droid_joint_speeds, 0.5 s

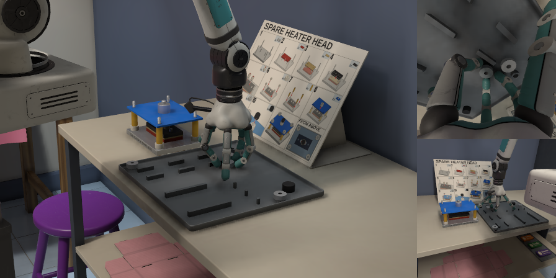R joints 5 49 107 0 24 23, 553 -45 21, 0 0 -100, 88 -47 0, 34, tips 0 -25 147, 112 -36 130, 14 20 147, -15 20 146, -112 -36 130. Torso joints 780. Base. Camera -484 -1125 645, 63 69 -36, 74 -67 1

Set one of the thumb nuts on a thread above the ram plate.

[0.00, 0.00, 0.00, 0.00, 0.00, 0.00, 0.94, 0.000, 0.012, 0.000, 0.000, 0.000, 0.000, -0.010, -0.016, 0.000, 0.006, -0.005, 0.000, 0.000, 0.000, 0.000, 0.000, 0.000, 0.000, 0.000]
